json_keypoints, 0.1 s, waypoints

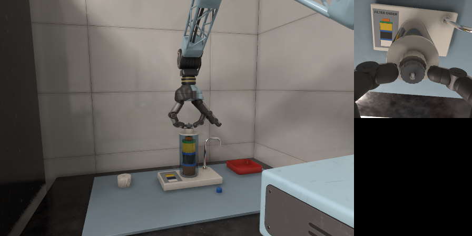R 844 27 248, 0 0 -100, -5 -100 0, 37, tips 0 -31 158, 30 125 157, 0 29 160, -30 122 159. Camera -33 414 415, 93 -35 -13, -36 -93 -1
{"arm": {"points": [844.0, 27.2, 367.9, 845.0, 55.4, 247.9, 842.1, -1.3, 248.0], "thumb": [0.0, -31.0, 157.7], "index": [30.3, 124.8, 156.7], "middle": [0.0, 29.1, 159.9], "ring": [-30.3, 122.3, 159.2]}}

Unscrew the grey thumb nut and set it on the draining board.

{"arm": {"points": [843.9, 26.5, 368.0, 856.4, 51.6, 248.0, 830.4, 1.5, 248.1], "thumb": [0.0, -30.5, 157.9], "index": [30.3, 125.6, 156.7], "middle": [0.0, 28.9, 159.8], "ring": [-30.3, 125.9, 155.7]}}
